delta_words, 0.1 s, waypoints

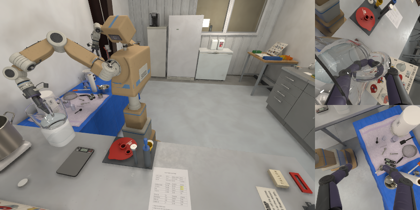R -660 359 1394, -22 92 -32, -83 0 56, 75, tips 0 -46 146, 0 45 147. L -625 435 597, 44 87 -22, 44 -42 -79, 0, tips 0 7 146, 0 -8 146. Base. Camera 807, -1 56 83, 100 1 0

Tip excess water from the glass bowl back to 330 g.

R right 0 tipaway 0 close 1t500500500i500500500 L left 1 up 4 tipaway 1 tipleft 2 open 1t500476485i500530480
